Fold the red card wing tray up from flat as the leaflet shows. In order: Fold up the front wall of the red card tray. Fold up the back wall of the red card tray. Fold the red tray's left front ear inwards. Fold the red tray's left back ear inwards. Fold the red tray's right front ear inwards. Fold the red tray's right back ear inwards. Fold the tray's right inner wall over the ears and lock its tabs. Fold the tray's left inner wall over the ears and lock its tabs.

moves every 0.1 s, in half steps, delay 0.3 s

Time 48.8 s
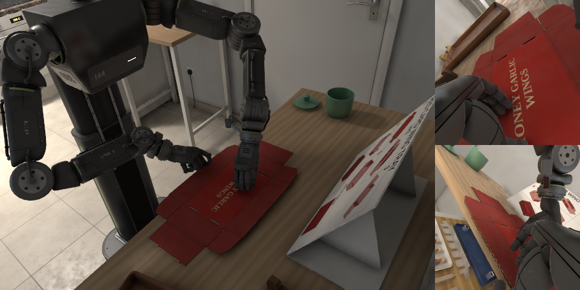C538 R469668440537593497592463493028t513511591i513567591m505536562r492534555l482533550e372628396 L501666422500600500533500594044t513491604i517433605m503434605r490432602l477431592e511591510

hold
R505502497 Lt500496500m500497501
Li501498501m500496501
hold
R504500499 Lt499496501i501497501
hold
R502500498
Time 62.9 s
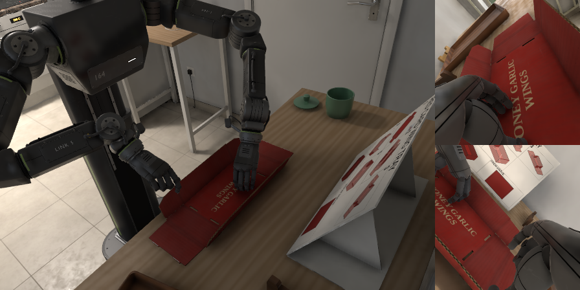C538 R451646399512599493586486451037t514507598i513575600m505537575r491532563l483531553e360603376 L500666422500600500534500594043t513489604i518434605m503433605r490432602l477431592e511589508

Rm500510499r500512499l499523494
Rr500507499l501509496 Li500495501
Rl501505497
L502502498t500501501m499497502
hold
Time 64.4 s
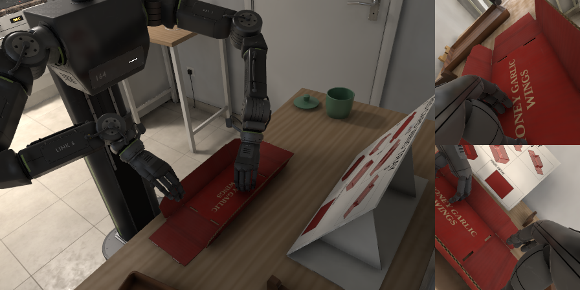C538 R452646398512599493586486451081t513490603i518585605m504590605r489590602l477587586e360603376 L501666421500600500534500594046t512489604i518432606m503430606r490432602l477431592e511589509

R480552511t499516501i500491500m500489500r500489500l500491505 Lm500500499
R478582511t500515501i500492499m500488500r500488500l500490504 L500500502
R485596504t500512500i500495498m500488500r500488500l500490503
R504576484t500507500i500493499m500488500r500488500l500492501
R528538462t500507500i500498500m500499500r500494500l500497500
R546502448500498498500t501521497i500490500m500497500r500496500l500498500
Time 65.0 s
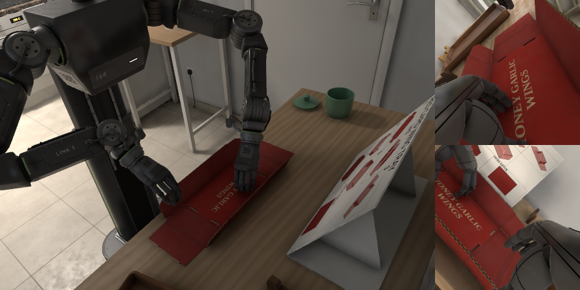C538 R450652399512599493586486450062t513504604i517576606m504580605r490580602l477578591e358605377 L501666421500600500534500594048t512491604i518431606m503430605r490430602l477428592e511588509

R557486452500492498500t500500501i500496500m500497500e537486485
R561482468500488500500t501509498i500492499m500493499
R564480487500484500500t500490501i500501500m500498500
R566478505500482500500
R564478521500482498500
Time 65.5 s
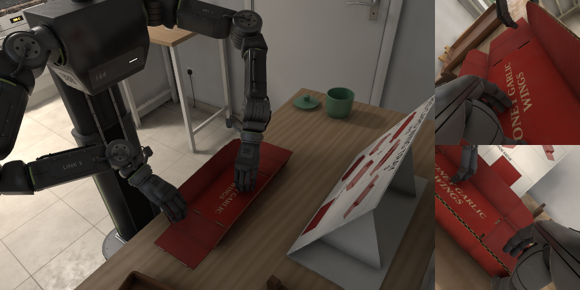C538 R455661392512599493586486452035t513521604i517567605m504570605r490569602l477570592e360607378 L501666421500600500534500594048t512491604i518431606m503430605r490430602l477428592e511589509

R559482537501482504500
R551488550504484513500
R542496559507484521500
R532504561510486528500
R520508559512486532500e576494507
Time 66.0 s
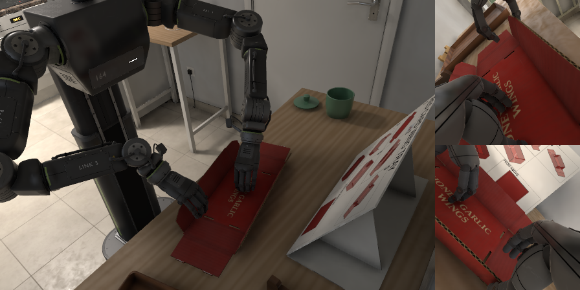C538 R467657392512599495591487461044t513511605i517568605m504568605r490568602l477570592e371607377 L501666421500600500534500594048t512491604i518431606m503430605r490430602l477428592e511589509

R512512554511488534500
R503518551509488534500
R497522552508490529500
R494512527504494515500
R497490479497504493500
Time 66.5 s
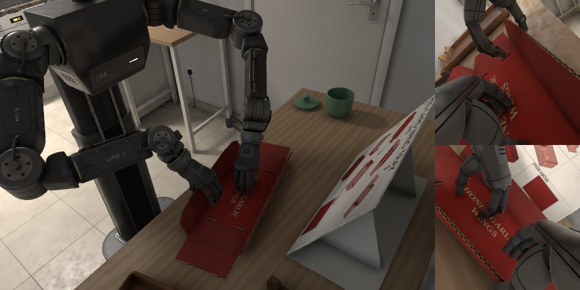C538 R475658405493600502596507472044t513511605i517568605m504568605r490568602l477570592e386607378 L501666421500600500534500594048t512491604i518431606m503430605r490430602l477428592e511589509

R496476441494510475500
R487474423491516466500
R473484423489518466500
R460494430488522468500
R453502431491520477500
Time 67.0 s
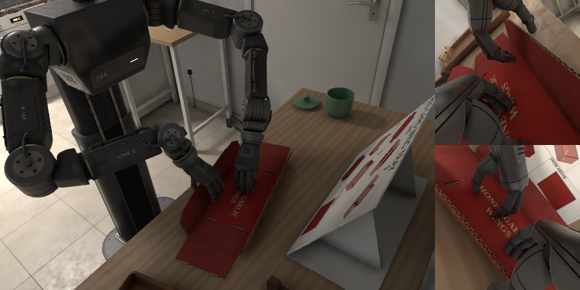C538 R474659406487599503595514473044t513511605i517568605m504568605r490568602l477570592e389607379 L501666421500600500534500594048t512491604i518431606m503430605r490430602l477428592e511589509

R454508427495516489500e435482489
R457510421500512500500e452472485
R459512417501510504500
R473512409505512509500
R495510394506514515500
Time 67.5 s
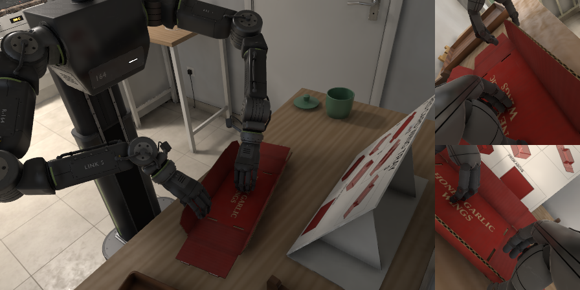C538 R468658391506600498592493461044t513511605i517568605m504568605r490568602l477570592e372605376 L501666421500600500534500594048t512491604i518431606m503430605r490430602l477428592e511589509

R528510393508514517500
R558508405510512518500
R574506450508508513500
R577506509
R549502550
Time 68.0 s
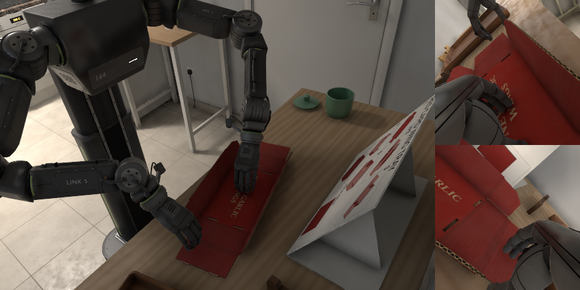C538 R463660373500600500589500454044t513511605i517568605m504568605r490568602l477570592e370600373 L501666421500600500534500594048t512491604i518431606m503430605r490430602l477428592e511589509

R502496559e510504503
R464488555498500500500
R448486551498500498500
R454486556497500495500
R467486562497500493500
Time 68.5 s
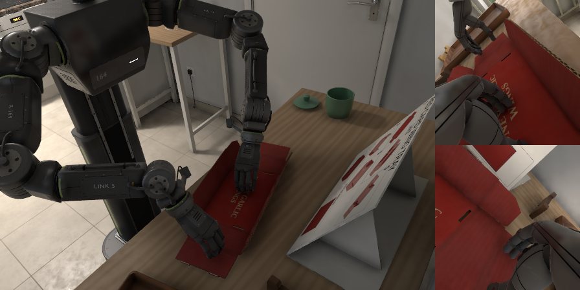C538 R475662370493600505586509450044t513511605i517568605m504568605r490568602l477570592e383602375 L501666421500600500534500594049t512491604i518430606m503430605r490430602l477428592e511589509

R486484569494500489500
R502486571492500487500
R519488567488500482500
R532492561487500478500
R541496550487500476500
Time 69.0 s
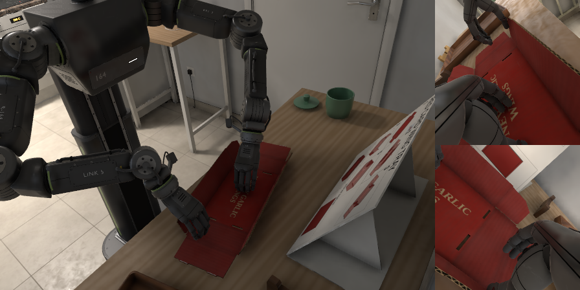C538 R468659381497600502586504450044t513511605i517568605m504568605r490568602l477570592e376602375 L501666421500600500534500594049t512491604i518430606m503430605r490430602l477428592e511589509

R547502539487500476500
R546508529487500478500e529530522
R544512520487500478500e527526522
R545516512489500480500
R546522505490500482500
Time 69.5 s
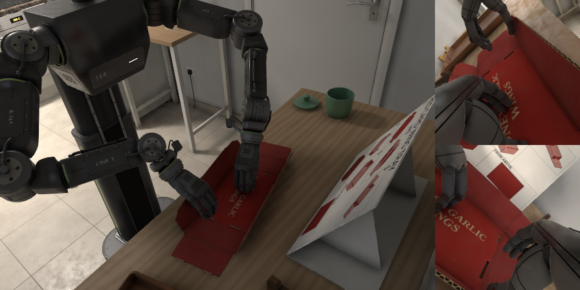C538 R473658392510599494586489450044t513511605i517568605m504568605r490568602l477570592e379609379 L501666421500600500534500594049t512491604i518430606m503430605r490430602l477428592e511589509

R524508499497500493500
R487480494505500509500
R459452488511500520500
R453438479515498524500
R466434473514498526500
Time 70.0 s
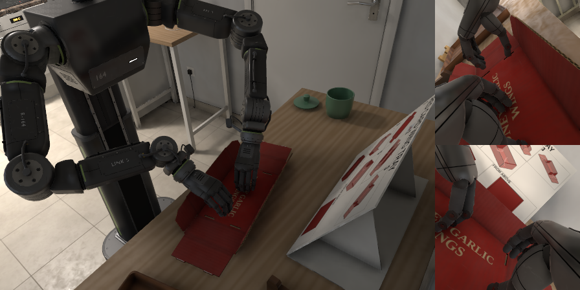C538 R484661394523596486583473451044t513511605i517568605m504568605r490568602l477570592e384614383 L501666421500600500534500594049t512491604i518430606m503430605r490430602l477428592e511589509

R484432471515500524500 L498498502
R498444488511492520500 L497488504
R506468515508478515500 L497470508
R509492538505464509500e519480493 L498446514500492498500
R511506552501458506500 L499424522498478500500
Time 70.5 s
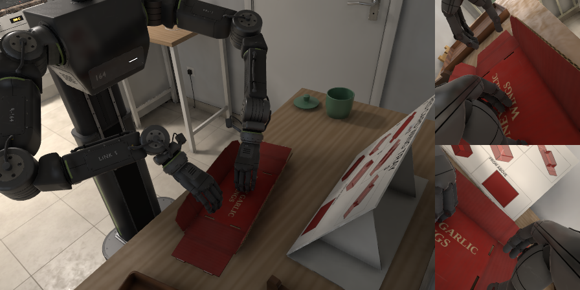C538 R477650390508600495586490450044t513511605i517568605m504568605r490568602l477570592e382605377 L501666421500600500534500594049t512491604i518430606m503430605r490430602l477428592e511589509

R511514552501456504500 L502414531494466501500
R511520550502456502500 L501416536494458501500
R510526542502454502500 L500432544494456501500
R509534536500454502500 L495452550494454501500
R508540529500454500500 L492470555494454501500
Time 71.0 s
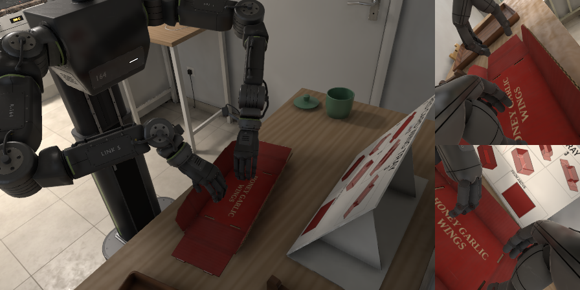C538 R479648396501600499595499470044t513511605i517568605m504568605r490568602l477570592e386601375 L501655424500600499525500597049t512491604i518430606m503430605r490430602l477428592e514581514

R507546523500456500500 L490484557494454499500
R507550519500456500500 L487494561494454499500
R506554515500456500500 L487500563494454497500
R505552511500462500500 L487502563494454497500
R501546506 L487502563494456497500e487524551
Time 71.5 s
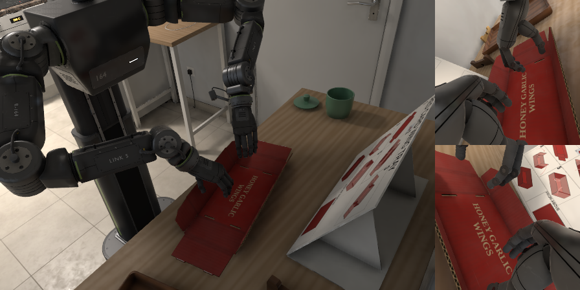C538 R481654403500600500600500499044t513511605i517568605m504568605r490568602l477570592e388602376 L501646433501600495497505600049t512491604i518430606m503430605r490430602l477428592e515578529

R499542504 L487502563494456499500e486520544
R498538502 L485502562494454499500e486520542
R498530502 L485502564494454497500e484522538
L487504563494454497500e485522534
Rt500502500 L491504549494462497500
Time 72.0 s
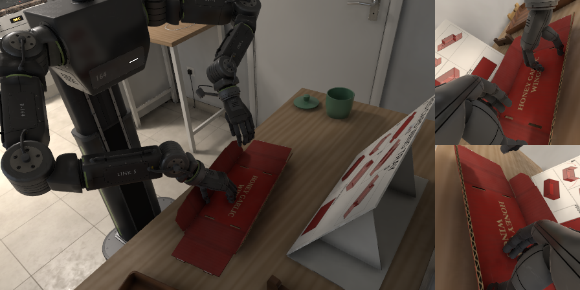C538 R482665406499600500597501525044t513511605i517568605m504568605r490568602l477570592e391604378 L499646446504600492465509593049t512491604i518430606m503430605r490430602l477428592e512584541

Ri501501501 L496504530
Ri501502501
Rm500502501
Rt500504500i502503501
hold
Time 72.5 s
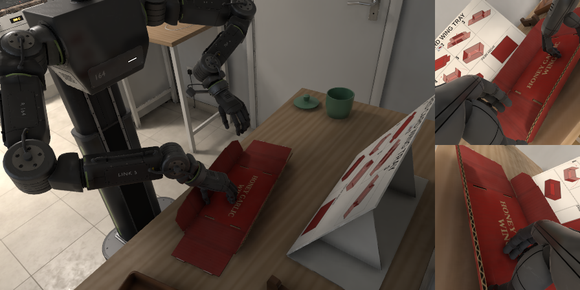C538 R483666406500600499597500525045t512509604i517566605m503567605r490568602l477570592e392604378 L496646458509599489438514577049t512491604i518430606m503430605r490430602l477428592e509588548

Rm499503501
Rt500505500i502503501
Ri502504501 L503500496
L505502495
Rt500505500
hold
Rt500506500i502504500
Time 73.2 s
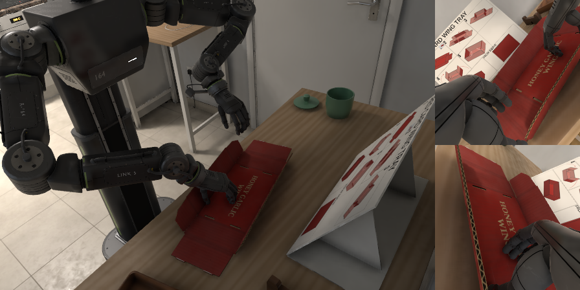C538 R483666406501600500597499525045t513510604i517566605m503567605r490568602l477570592e391604378 L496646459509599489437514576049t512491604i518430606m503430605r490430602l477428592e509589548

hold
Ri502505500
Rt500505501i502505501m500504502r500501500l500501500
R498522500t500504501i501506501m500505502r500502500l500502500 L505524495
R500512498 L507554491500498500500
R500506498t500503500i501507500m500506501 L514580486
